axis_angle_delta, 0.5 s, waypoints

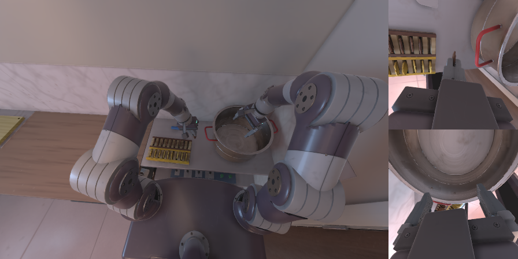R 419 -195 1056, 8 23 -97, -84 -51 -19, 94. L 407 42 978, 6 -30 -95, -8 -95 30, 4. Base. Camera 12 6 1615, 55 5 -83, 9 -100 0

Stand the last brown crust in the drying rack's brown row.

right position: -1.2 -3.2 1.7; rotation: -0.78 0.21 0.58 17.0
left position: -0.5 3.8 -6.8; rotation: 0.97 0.19 0.13 17.5; gripper: 0.0
base: 0.0 0.0 0.0
